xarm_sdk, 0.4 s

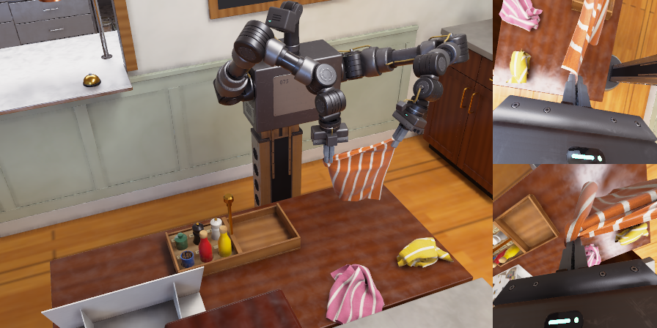R 510 -58 318, 1 2 -100, 24 97 2, 2. L 506 188 317, 0 -48 -88, -100 0 1, 2. Base. Camera 1743 -709 1272, -78 24 -57, 32 95 -4
right.set_servo_cartesian([510.1, -58.3, 317.9, 178.8, 0.0, 166.2])
right.set_gripper_position(19)
left.set_servo_cartesian([506.5, 187.8, 316.5, 179.6, -28.5, -89.7])
left.set_gripper_position(14)
base.move(0.0, 0.0, 0.0)

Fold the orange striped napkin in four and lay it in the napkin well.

right.set_servo_cartesian([509.8, -60.2, 322.5, 180.6, 0.2, 146.9])
right.set_gripper_position(24)
left.set_servo_cartesian([507.1, 193.2, 318.8, 179.4, -28.0, -89.2])
left.set_gripper_position(22)
